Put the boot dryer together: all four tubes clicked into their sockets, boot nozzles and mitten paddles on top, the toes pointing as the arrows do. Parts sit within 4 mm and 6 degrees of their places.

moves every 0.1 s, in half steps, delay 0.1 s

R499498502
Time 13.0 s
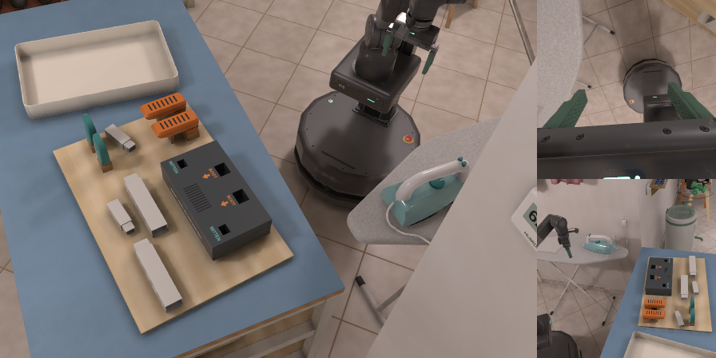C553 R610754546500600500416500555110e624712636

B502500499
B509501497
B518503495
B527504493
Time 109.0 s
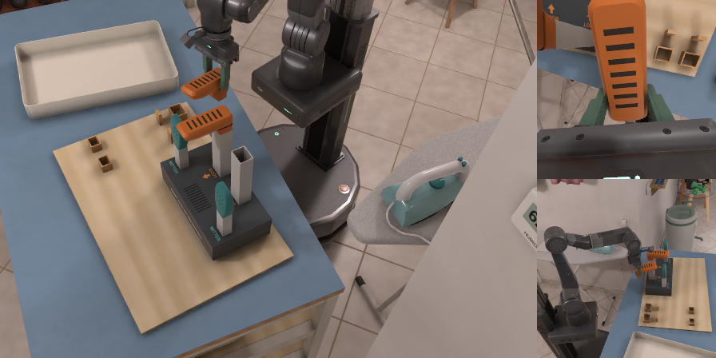C553 R488746512499599486426508567049e543670594

R564454431
R561470422501504498500
R557484414503508499500
R550494409504510499500
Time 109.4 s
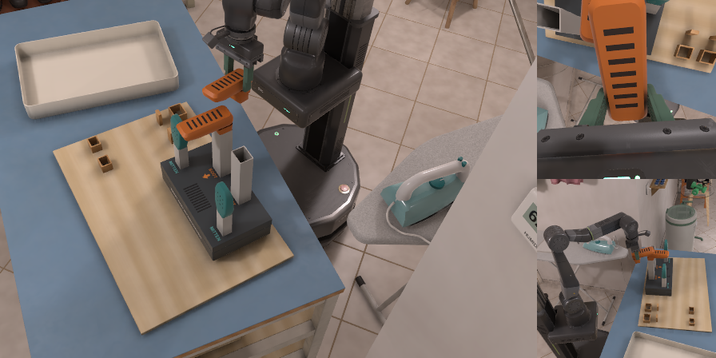C553 R500739498499599487427508568049e542671585

R543498407505512498500
R525500403505516498500
R505500400507518498500
R480498411510520497500
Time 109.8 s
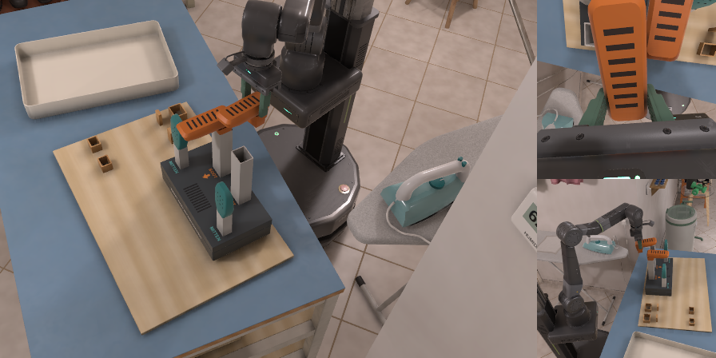C553 R507739473499600494437504577049e540677564

R461500423510520497500
R461510447507518498500
R473520467504514499500
R487512487
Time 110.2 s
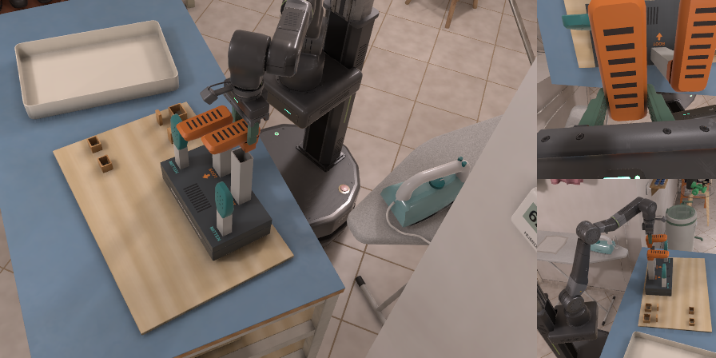C553 R500741460500600500448500585049e535687546

hold
hold
hold
hold
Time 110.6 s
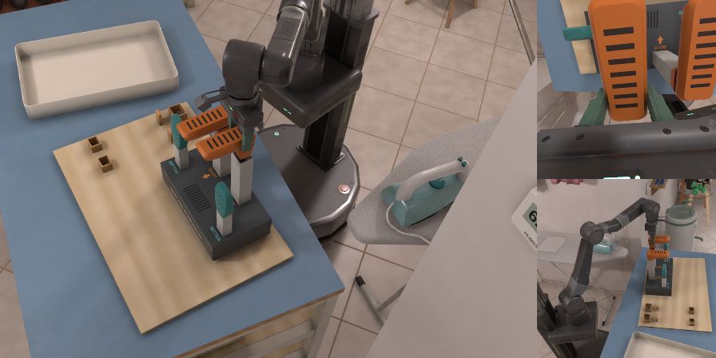C553 R500742459500600500448500586049e535687545

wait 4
R500504506
R499510508501502498500
R500510506
R501510504
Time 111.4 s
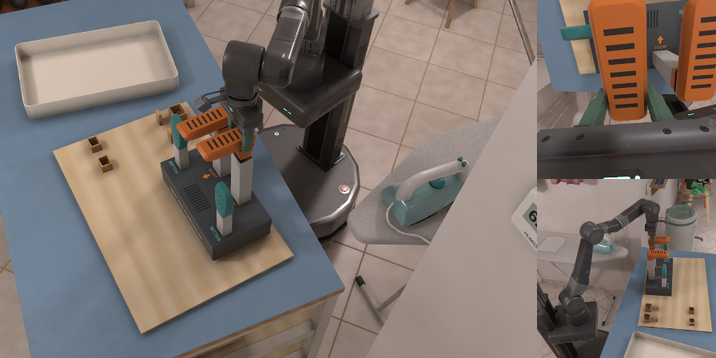C553 R500743460501600501449500586049e535687545

R501512503
R501514503
R501520504
R501520504
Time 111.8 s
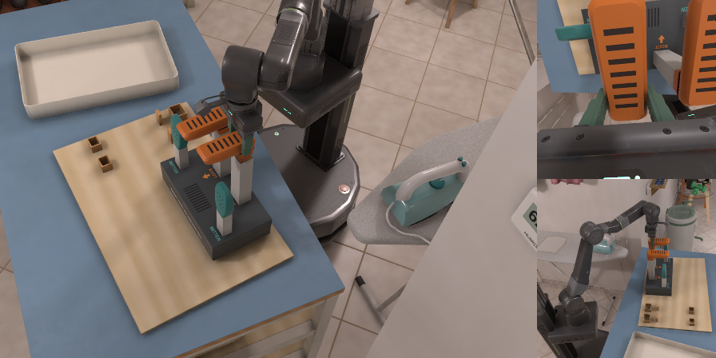C553 R500747460501600500449500586049e535687546

R501516504
R499510504
R499504504500500500500
hold
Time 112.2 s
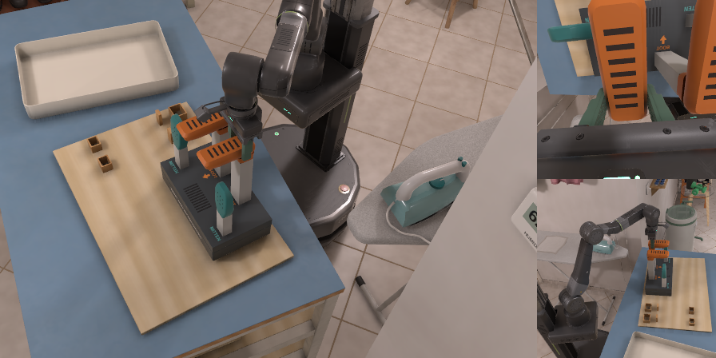C553 R500750460501600500449500586049e535687546

hold
R501502504500500500515
hold
hold
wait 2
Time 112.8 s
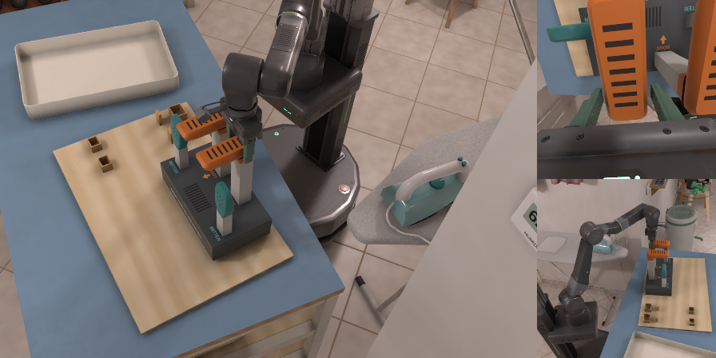C553 R500751460501600500449500586064e535687546

hold
R499482502
R499458502
R505444516
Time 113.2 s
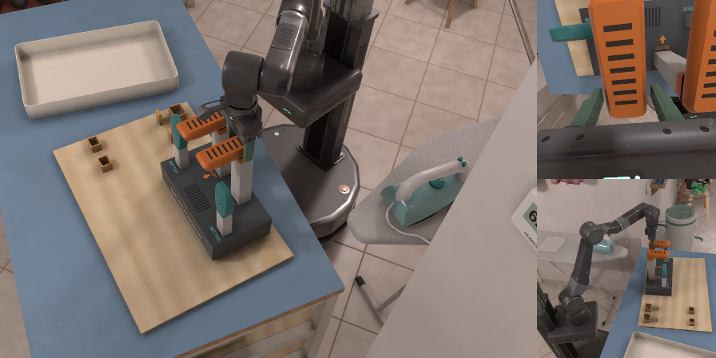C553 R500745460501600500449500586064e535687546

R515444543
R524456565
R528472577
R528484579
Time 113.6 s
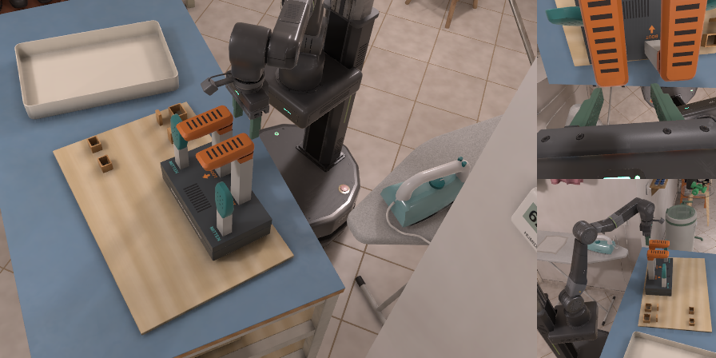C553 R505737474500600500449500586064e538680558

R525490574
R522492565
R520494553
R513496536
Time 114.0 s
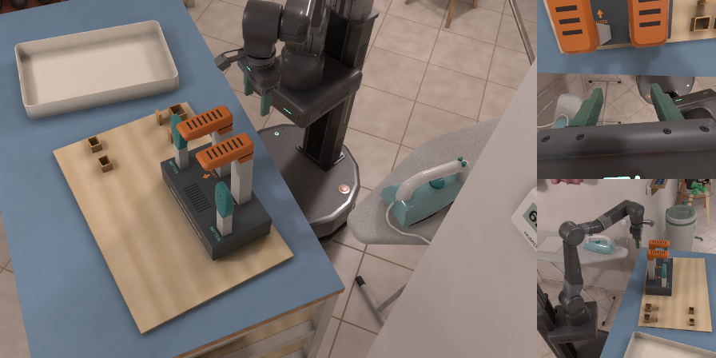C553 R510736486500600500449500586064e542674573

hold
R501498504
hold
R499498502499500502500
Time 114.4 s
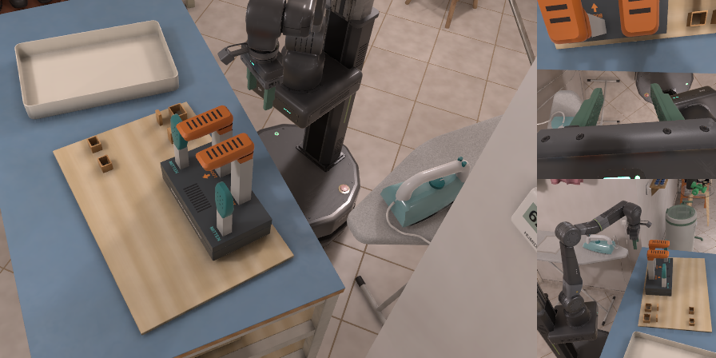C553 R510735488500600500449500586064e542674575

hold
R501500503
hold
hold
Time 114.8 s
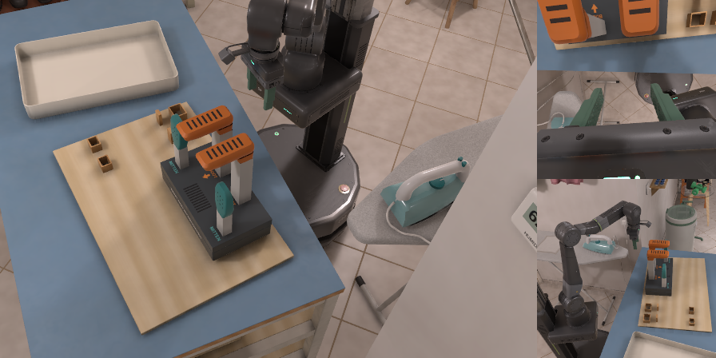C553 R510736488500600500449500586064e542674575

hold
hold
hold
hold
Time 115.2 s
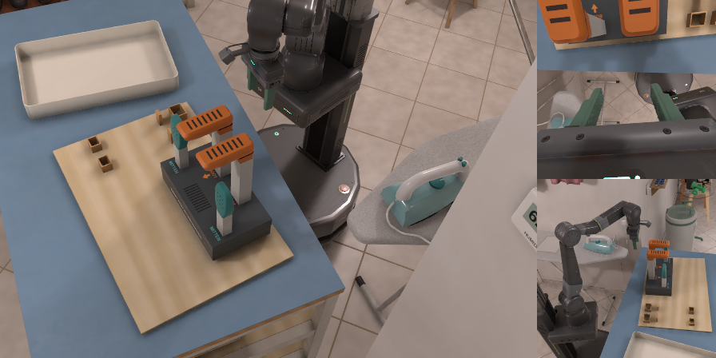C553 R510736488500600500449500586064e542674575

hold
hold
hold
hold
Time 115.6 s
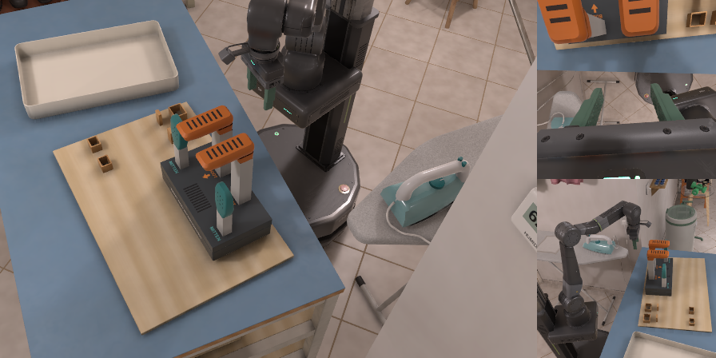C553 R510736488500600500449500586064e542674575

done
